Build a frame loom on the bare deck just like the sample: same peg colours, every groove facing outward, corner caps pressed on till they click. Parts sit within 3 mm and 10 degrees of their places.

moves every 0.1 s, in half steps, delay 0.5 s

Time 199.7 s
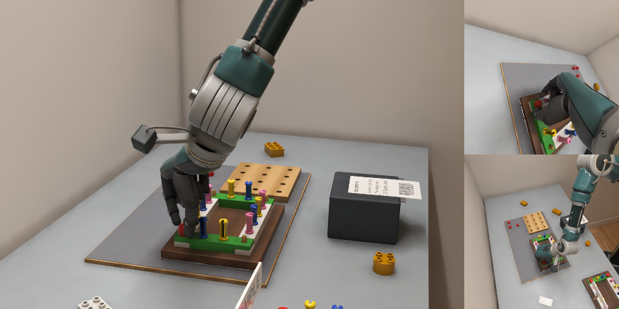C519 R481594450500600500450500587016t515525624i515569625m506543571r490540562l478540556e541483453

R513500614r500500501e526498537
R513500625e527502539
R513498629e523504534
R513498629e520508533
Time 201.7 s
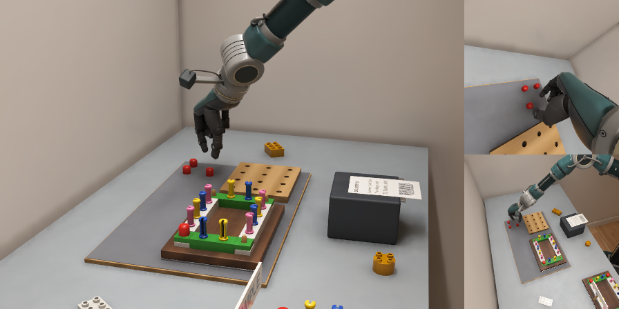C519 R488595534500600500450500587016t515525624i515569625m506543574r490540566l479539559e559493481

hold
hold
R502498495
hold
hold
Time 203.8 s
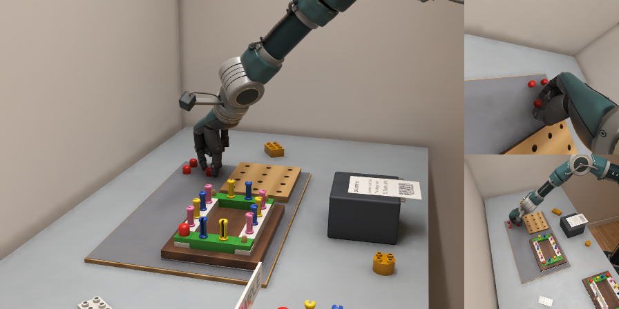C519 R488603533500600500450500587015t515525624i515568625m506543574r490540566l479539559e556500482

Ri500496500
Rt500503500i501496500
Rt500501500i500498499
Rt501505499i501494498m500500498r500500498l500500498
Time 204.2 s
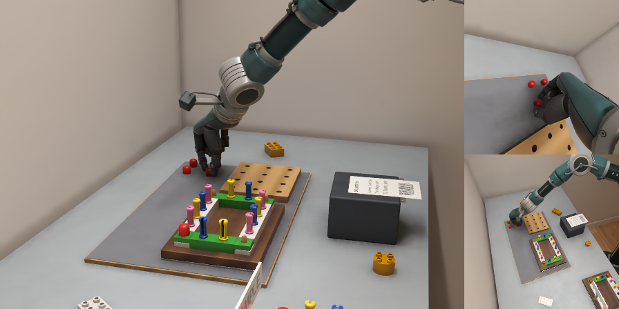C519 R488603533500600500450500587008t516530624i516563625m506543574r490540566l479539559e556500482

Rt501506498m500500497r500500497
R504496498t501507498i501494498m500500497r500500497l501500497
R503482497m500500497r500500497
R501460497m500500497r500500497l501501498
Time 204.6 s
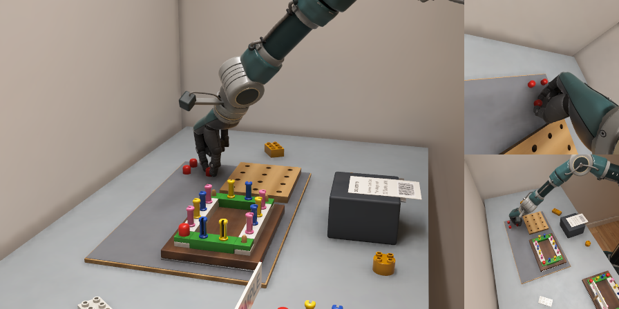C519 R488603533500600500450500587006t515531624i516560626m506543574r490540566l479539559e556500482

R502434495m500500497r500500497l500500498
R502418490m500500497r500500497l500500498
R505426470
R507448445m500500497r500501498l500501498e502446473
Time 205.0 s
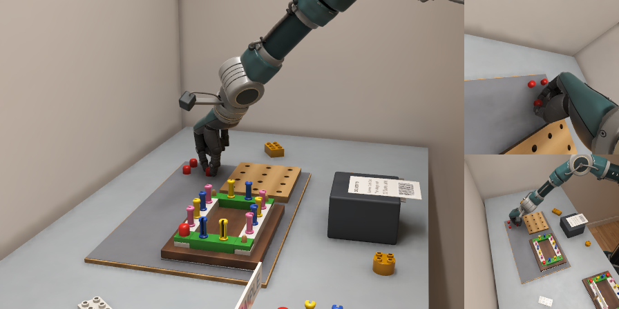C519 R488603533500600500450500587005t515532624i516559625m506543572r490540563l479539557e556500482

R512474408e486446456
R512490382
R513498365m500501499r500502499
R516500366
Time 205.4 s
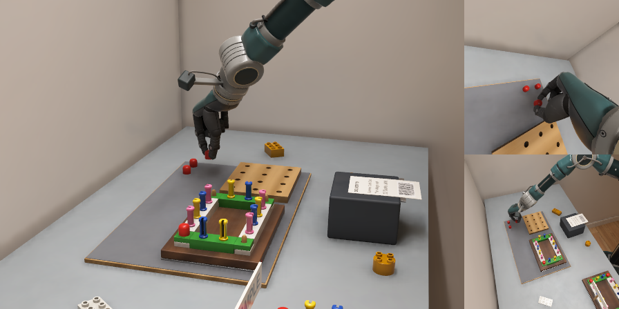C519 R488592533500600500450500587005t515532624i516559625m506544568r490540560l479540554e559491481

R514500377
R512502398
R509512433
R507524465
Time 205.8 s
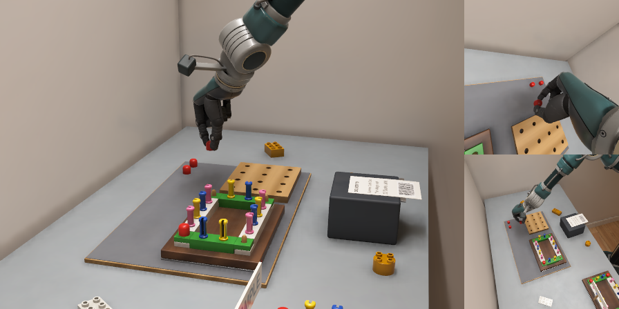C519 R489585516500600500450500587005t515532624i516559625m506544565r490541558l478541552e557478472

R505534487e483526505
R503532497
R504518498
R504506500
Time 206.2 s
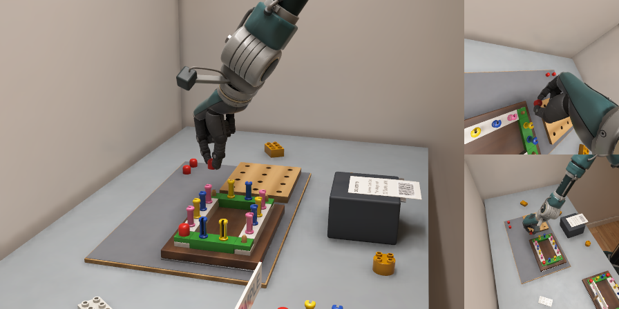C519 R491585491500600500450500587005t515532624i516559625m506545565r490542557l478541552e555471463

hold
hold
hold
hold
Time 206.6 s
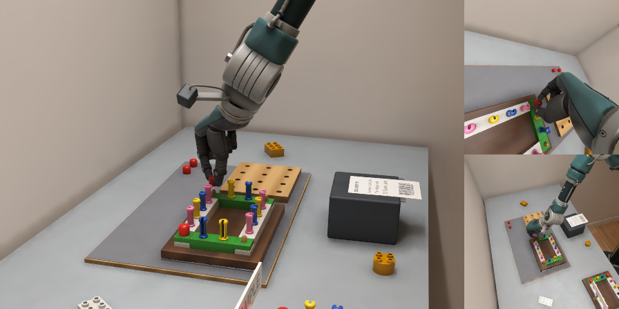C519 R491591487500600500450500587005t515532624i516559625m506545565r490542557l478541552e552476464

R503498501
hold
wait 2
R504500500
R505504502
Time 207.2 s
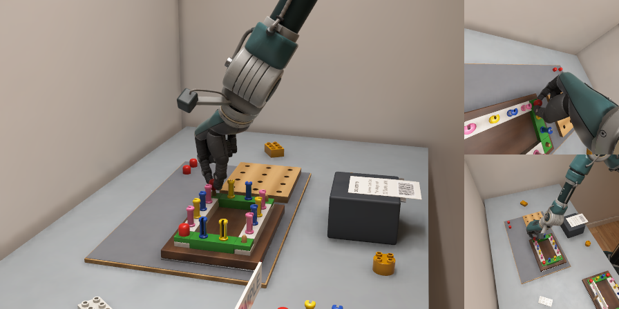C519 R491592487500600500450500587005t515532624i516559625m506545565r490542557l478541552e552476464

R503510503
R503512503
R503510501
R502508499
R504506498
R504504498
hold
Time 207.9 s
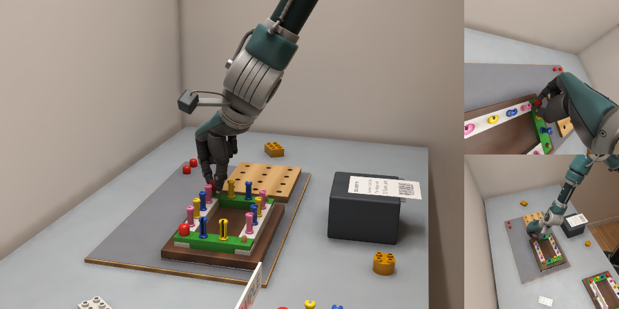C519 R492593487500600500450500587005t515532624i516559625m506545565r490542557l478541552e552476465

hold
Rt502510498i501492498
Rt503519494i503483494m500500501r500500501
R503502501t504528488i505473487
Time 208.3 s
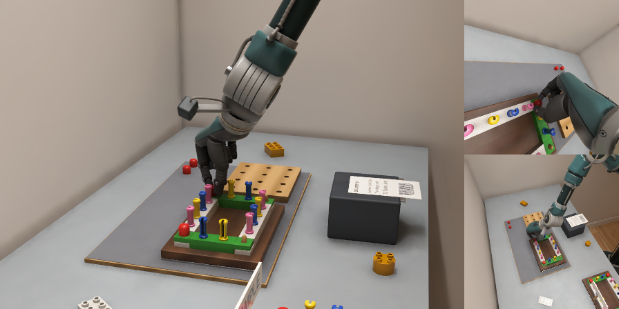C519 R491595487500600500450500587005t515532624i516559625m506545565r490542557l478541552e552478465

R503506501t503529487i505472486m500500499r499500499l500501499
R503508501i505472486r499501498
R504512500m500500498
R504514500
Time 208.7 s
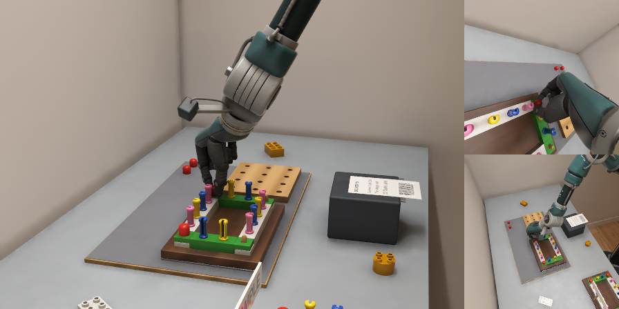C519 R491595487500600500450500587005t515532624i516559625m506545565r490542557l478541552e552478465

R504516500
hold
hold
R504506500
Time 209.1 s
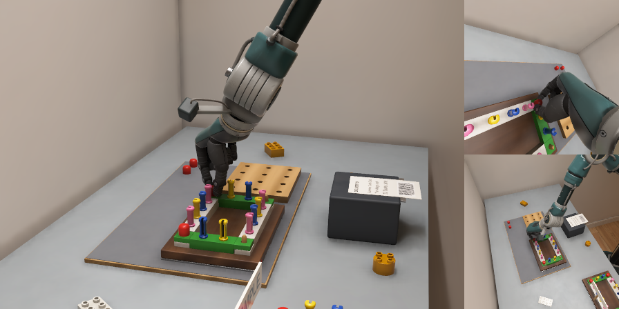C519 R491595487500600500450500587003t516534624i516558625m507545564r490543557l478542551e551479466

R504500500
R504496500
R504492498
hold
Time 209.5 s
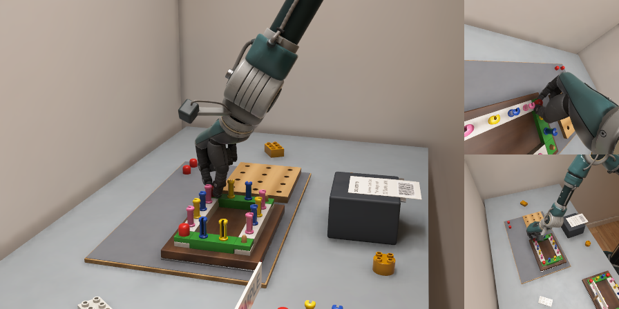C519 R491596487499600500450500587003t516533623i516558625m507545563r490543556l478542551e551480466

hold
R504494500t503522491i504479491
Rt501508498i501493498
Rt500499500i500501500
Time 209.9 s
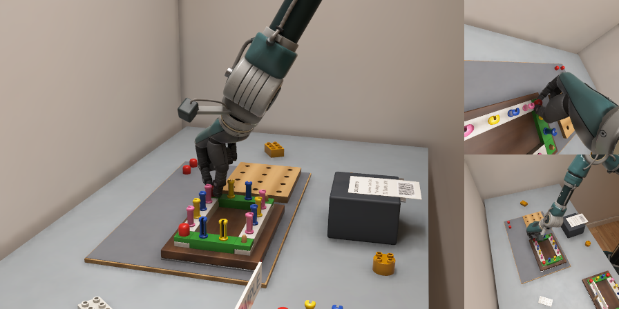C519 R491595487500600499450500587003t516533624i516558625m507545563r490543556l478542551e552479466

Rt500499500i500501500
Rt500499500i500501500
Rt500498500i500502500
Rt500495500i500506500m500500502r500499501l500499501
Rt499495500i499506500m500499505r500500503l500498504
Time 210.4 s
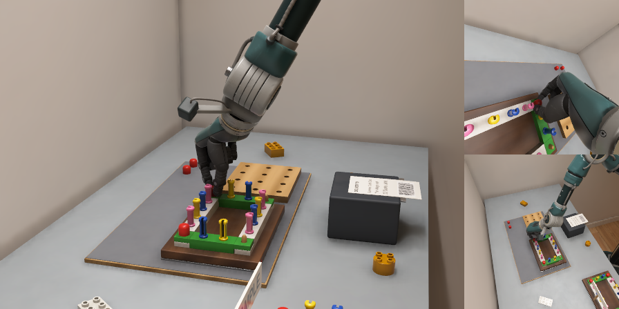C519 R491595487500600500450500587005t516532624i516559625m507545563r490543556l478542551e552478466

Rm500499504r500498505l500499503
Rm500499507r500499503l501498503
R504496498i500501500r501497504l501499504
R504484498m500500505r501498504
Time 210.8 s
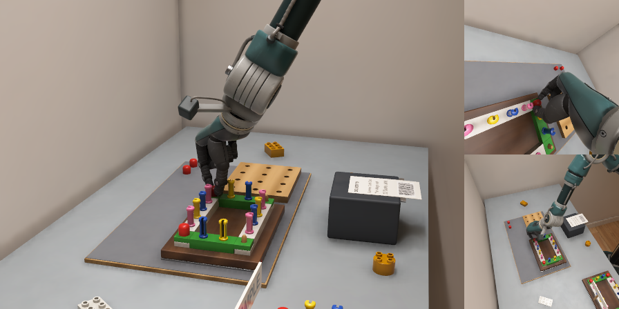C519 R492595488500600500450500587008t516530624i516561625m507545563r490543556l478542551e552478466

R502468499r500499503l500501503e503480486
R500460506m499500502r500500502l500500502
R498460516r500501501
R488474544t500501500r500501501
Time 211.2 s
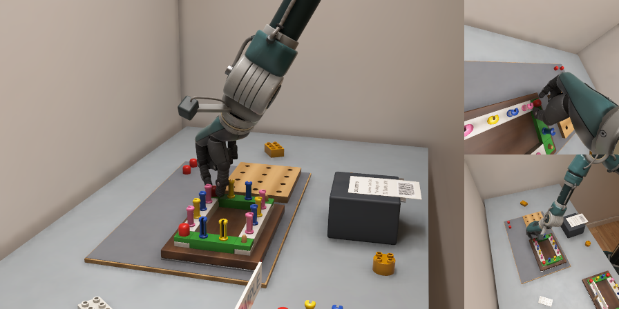C519 R492595488500600500450500587015t515525624i515567625m507543570r490541561l478539555e552478466

R479490574
R470500599
R464500612
R463498619
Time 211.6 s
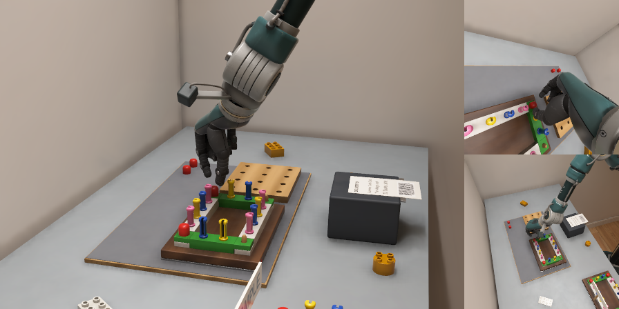C519 R491589488500600500450500587015t515525624i515568625m506543574r490539565l478539559e553474463

R465498619
R467498613
R468498600
R478506572
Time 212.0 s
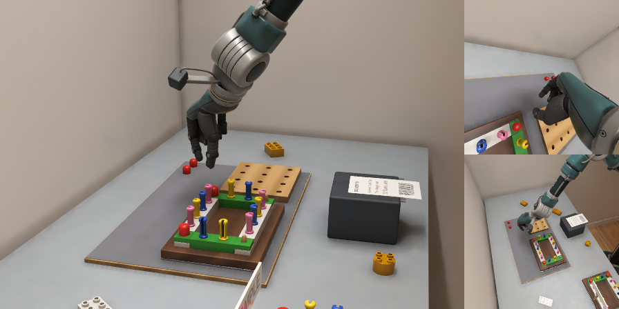C519 R486587504500600499450501587014t515526624i515568625m506543574r490540566l478539560e554477467

R490516543
R499530518
R502542506
R502544499
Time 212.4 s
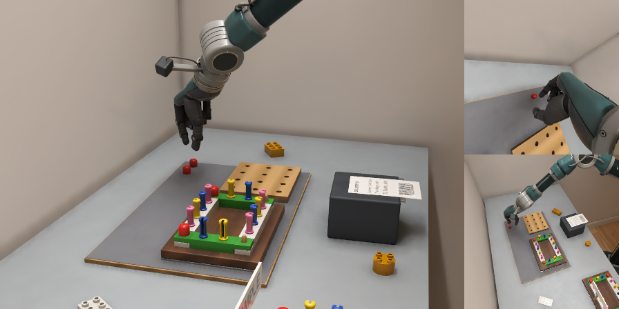C519 R478587528500600499450501587014t515526624i515568625m506543574r490540566l478539560e556491478

R504536498
R504520498
hold
hold
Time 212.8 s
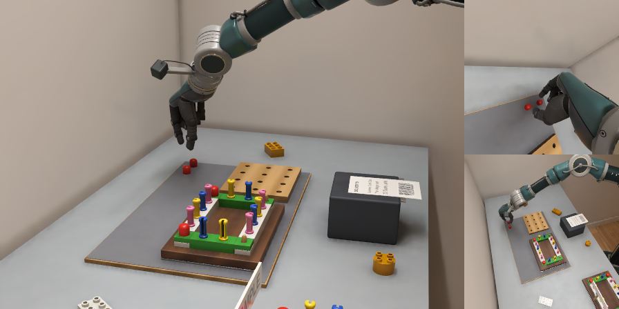C519 R475591537500600500450500587014t515526624i515568625m506543574r490540566l478539560e556503482

hold
R503498497
R503500497
R505508496
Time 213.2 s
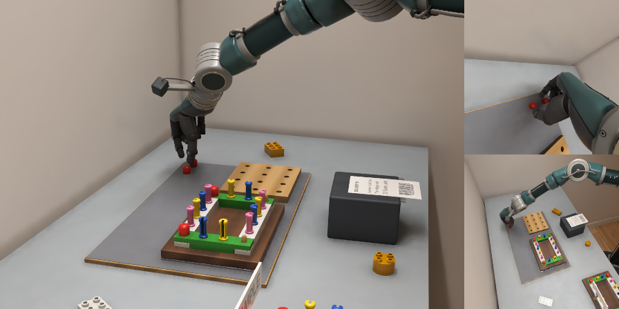C519 R475598537500600500450500587014t515526624i515568625m506543574r490540566l478539560e555510482

R504516494500502500500
R504522494
R505524496
R506516498
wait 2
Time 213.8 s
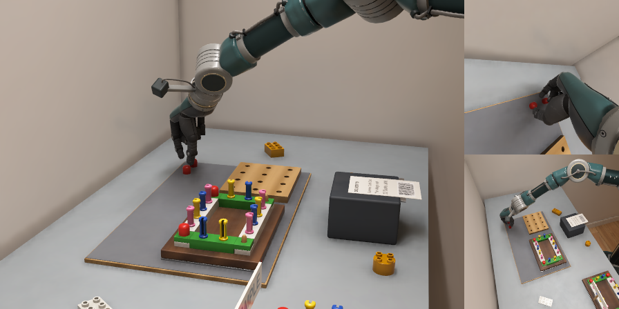C519 R475598537500600500450500587014t515526624i515568625m506543574r490540566l478539560e555510482

hold
hold
hold
R502496495
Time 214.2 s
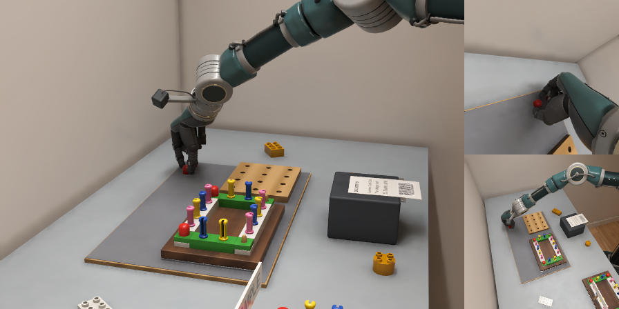C519 R476603536500600500451500587014t515526624i515568625m506543574r490540566l478539560e554514482

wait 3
Rt500502500i500497500
Rt500504500i500495500
hold
Rt500503500i500495500
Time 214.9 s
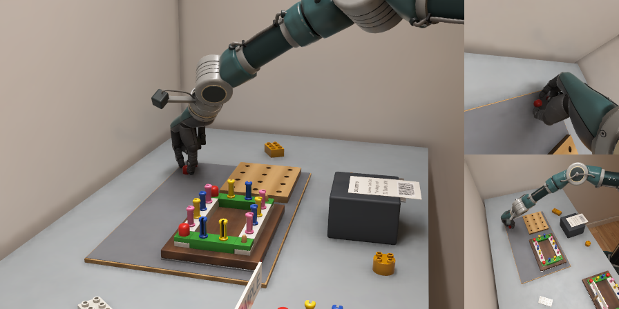C519 R475603536500600500451500587014t515526624i515568625m506543574r490540566l478539560e554514482

Rt500503500i500495500
Ri500495500
Rt500503500i501494500
Rt500502500i501497499
Rt500506498i501493497m500500498r500500498l501501498
Rt501507498m501500497r500500497
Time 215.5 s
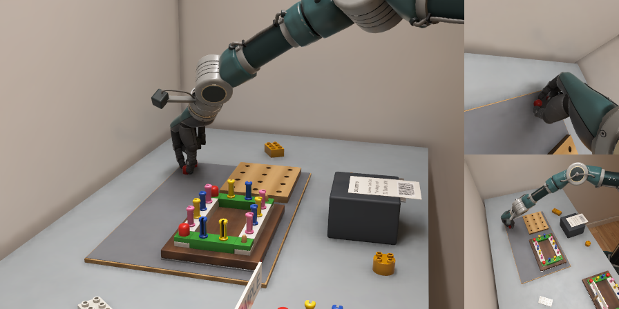C519 R475603536500600500451500587008t515530624i515563626m506543574r490540566l478539560e554514482

R503496497t501509498i501493498l501500497
R503484497m500500497r500500497l500500498
R503464497m500500497r500500497l500500498
R504438498i501492498m500500497r500500497l500500498
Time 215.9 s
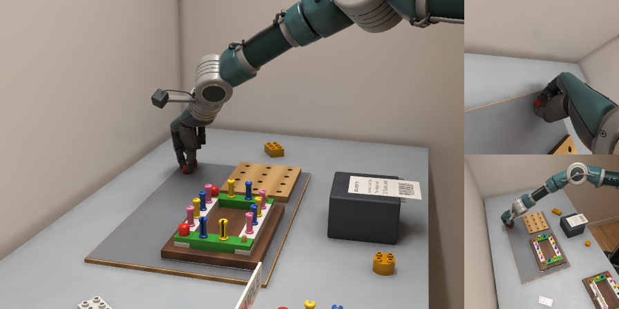C519 R475603536500600500451500587005t515531625i516559626m506543574r490540566l478539560e554514482

R506420493
R514424481m500500497r500501498l500501498
R526440463e510422483
R546466438e505412470
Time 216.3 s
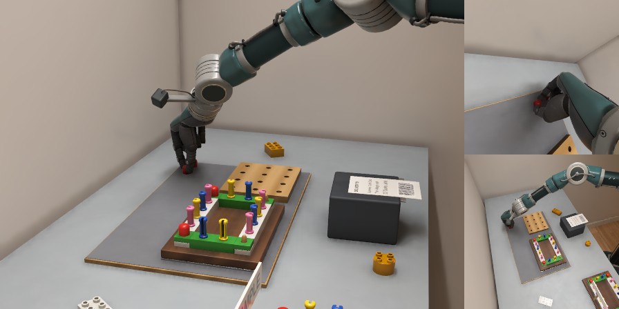C519 R475602536500600500451500587004t515532624i516559625m507543571r490540562l479539557e554513482

R562486414m500501498r499501499l500501499
R573498400
R575500395500498500500
R576500392
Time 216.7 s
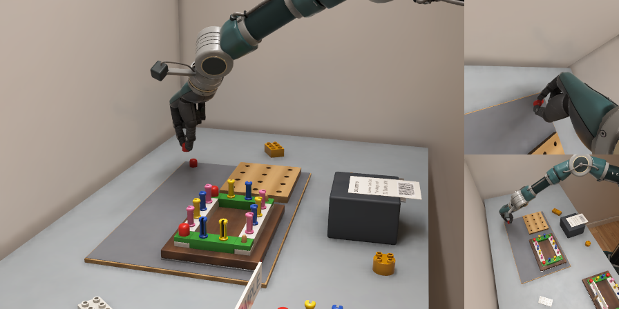C519 R476588535500600500451500587004t515532624i516559626m507543568r491540559l479540554e556500482

R576502392
R577500394
R576500397
R569500406e528476504
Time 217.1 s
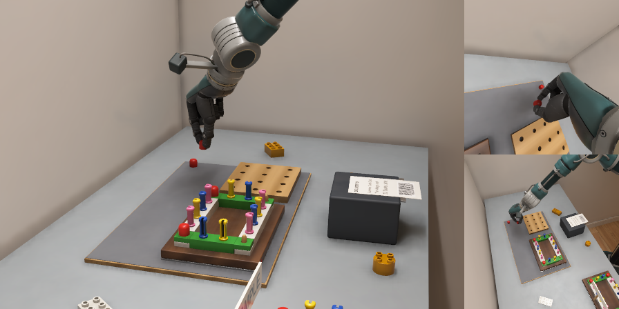C519 R487584519500600500451500587005t515532624i516559626m507544565r490542558l478541553e556480472

R556502420e515486500
R536514446
R519526473
R509534490
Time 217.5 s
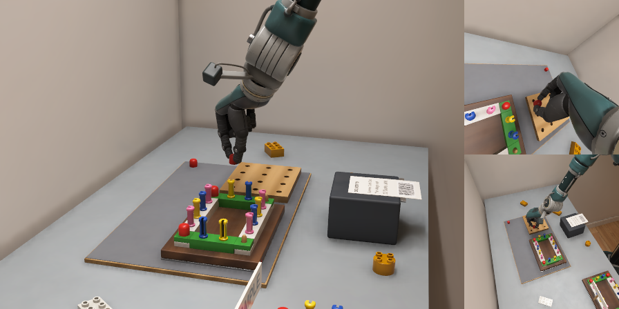C519 R502584498500600501450499587005t515532624i516559626m507545565r490542558l478541553e557467460

R503530497
R502516499
hold
R504498498
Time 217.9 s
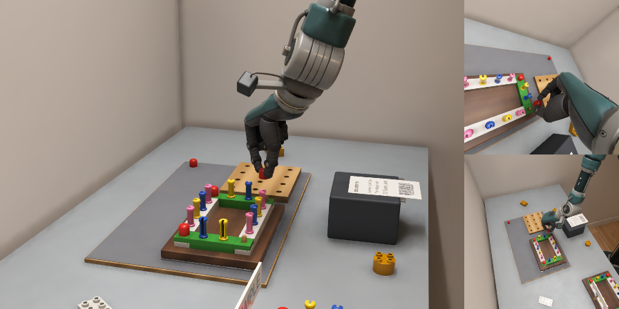C519 R513585482500600500450500587005t515532624i516559626m507545565r490542558l478541553e562463461

hold
R502500499
hold
R501500502
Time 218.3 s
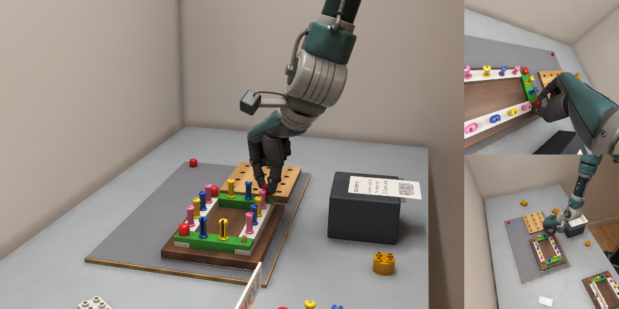C519 R514591480500600500450500587005t515532624i516559626m507545565r490542558l478541553e560468465

R501502502
hold
hold
hold
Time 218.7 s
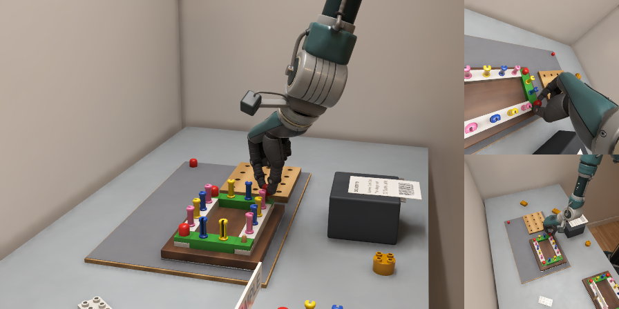C519 R514591480500600500450500587005t515532624i516559626m507545565r490542558l478541553e560468465

hold
R503500503494500496500
R500502506489500494500
R499502507489500494500
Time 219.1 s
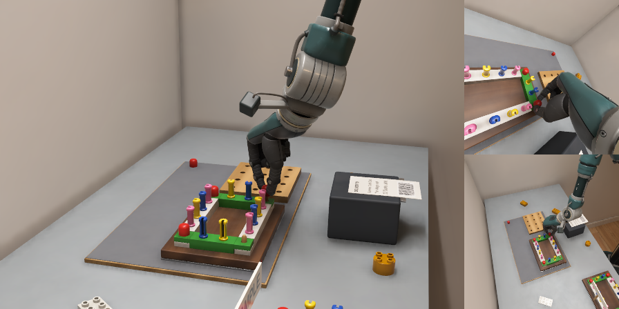C519 R514592481500600500450500587005t515532624i516559626m507545565r490542558l478541553e560468465

R502504504
R503506501497500499500
R502508499
R502506499
R504504498
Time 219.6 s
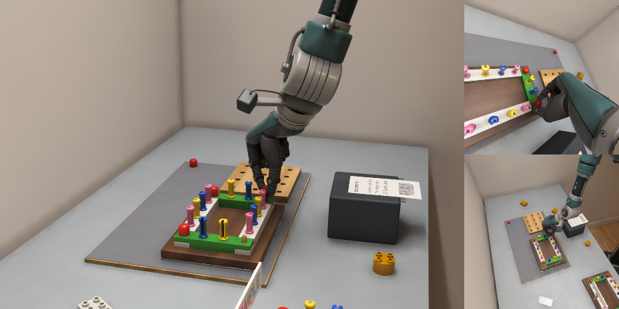C519 R514592481503600495450506587005t515532624i516559626m507545565r490542558l478541553e560468465

R504504498
R503504501
R503504501
hold
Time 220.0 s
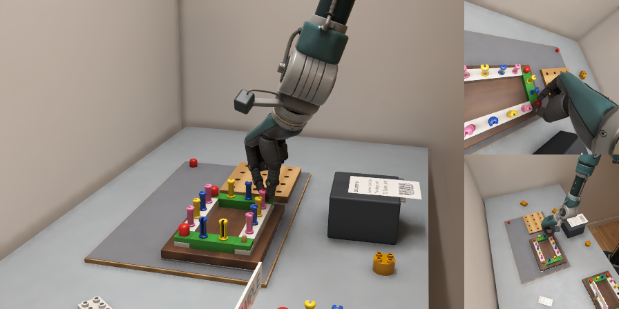C519 R514594482504600493450508586005t515532624i516559626m507545565r490542558l478541553e559468465

hold
R502500499
Rt502512497i501491497
Rt503521493i503482493m500500501
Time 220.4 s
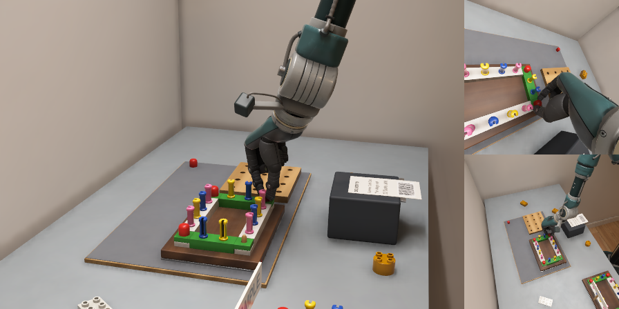C519 R514595482504600493450508586005t515532625i516558626m507545565r490542558l478541553e559469466

R502502499t504531487i505472487m499500500
R502504499t504531486i506471486m500500499r500501499l500500499
R502506499t504531486
R502510499t504531486i506471485m500500498r500501498l500500499e492510501
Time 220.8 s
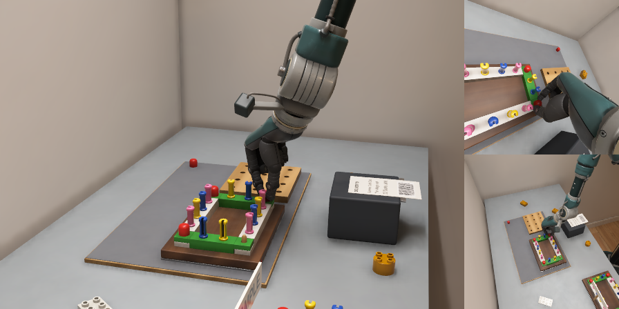C519 R514595482504600493450508586005t516532625i516558626m507545565r490542558l478541553e559470466

R502514499e490514502
R503516501
R503516501
R504516498
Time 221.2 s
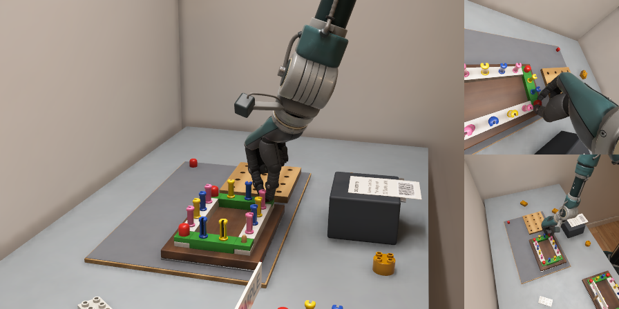C519 R514595482504600493450508586003t516533624i516558625m506545564r490542557l478541552e559470466

R504514498i506473487
R504506498
R504500498
R504496498
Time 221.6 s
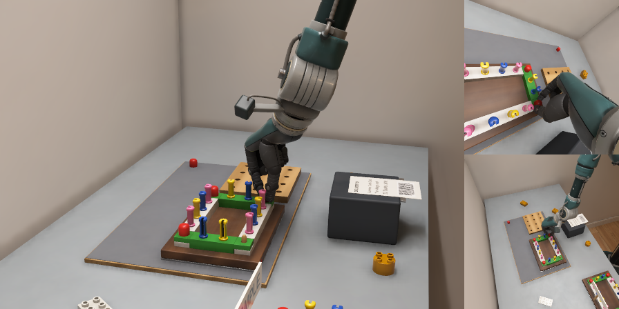C519 R514595482504600493450508586004t516532624i516557625m506545563r490543556l478541551e558471466

R504492498
hold
hold
Rt502525491i504478491
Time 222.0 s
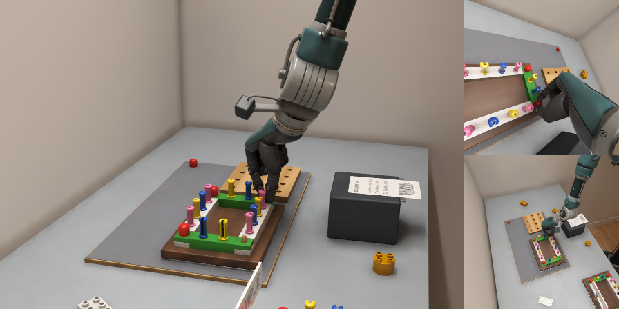C519 R514595482504600493450508586004t516532624i516557625m506545563r490543556l478541551e558470465

R502496499t500508498i501492498
Rt500499500i500500499
Rt500498500i499501500
Ri500501499
Rt500498500i500502500
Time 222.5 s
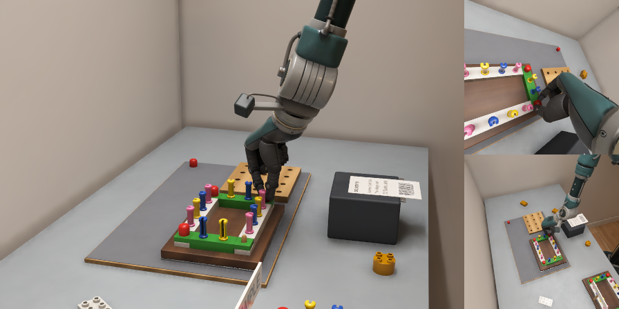C519 R514595482504600493450508586003t516533624i516558626m506545563r490543556l478541551e559469465

Rt500495500i499506500m500500502r500499501l500499501
Rt499494500i499508500m500498504r500497503l501499504
Rt499497500m500499507r500498506l501499503
Rm500500504l501498504
R504496498m500500502r500500503l501498503
R504482498m500500502r500500502l501499503
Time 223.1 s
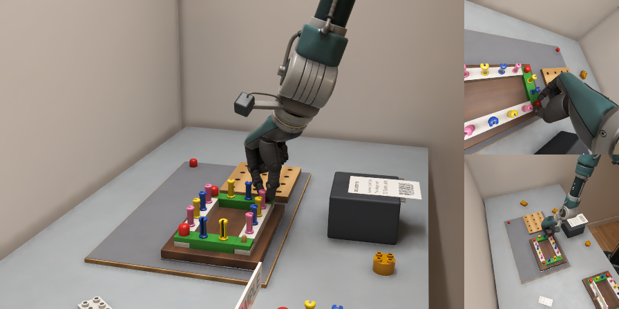C519 R514594482504600493450508586007t516530624i516560625m506545563r490543556l478541551e559469465

R503468501r500500502
R497462508m500500502r500500502
R490466522m500500502r500500502l500500501
R473480550503500501500m500500502r500500502l500500501e483498481
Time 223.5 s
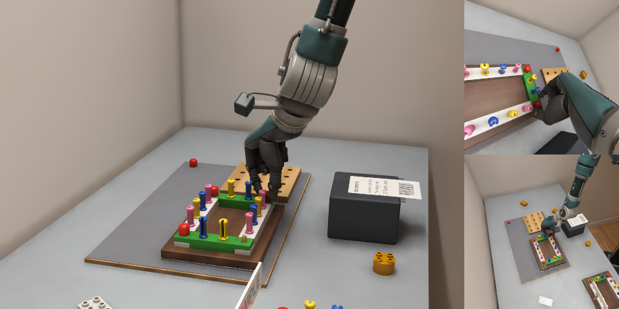C519 R514594482504600493450508586015t515525625i515568625m506543569r490540562l479539556e559469465

R459494578m500500502e468518485
R447500602503500501500m500500502e456536488
R440500612503500503500m500501502e465548510
R438496617506500504500e492558553
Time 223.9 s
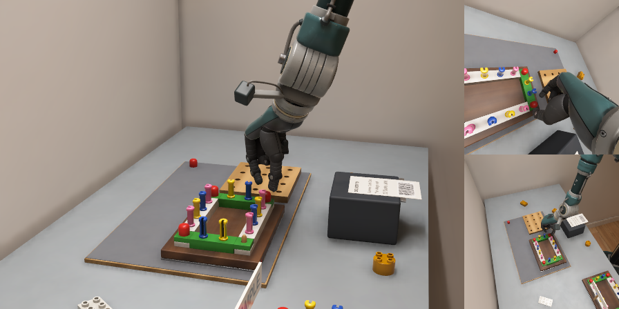C519 R513589482504600493450508586015t515525625i515568625m506543571r490540564l479539558e560465462

R438496617
R440498616503502503500
R441500613503500503500
R441500609505500502500
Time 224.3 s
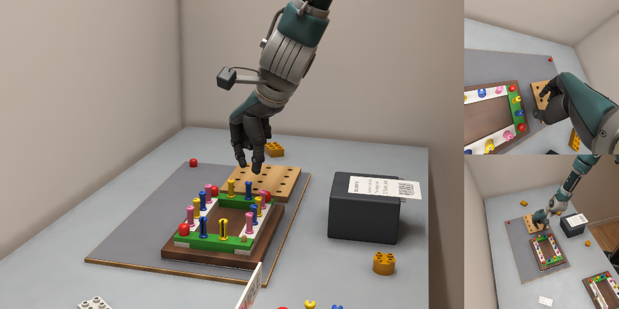C519 R505587497504600494450507586015t515525625i515568625m507543573r490540566l479539559e555467458

R443500602505500502500
R454504582
R469510561
R485526532503502501500
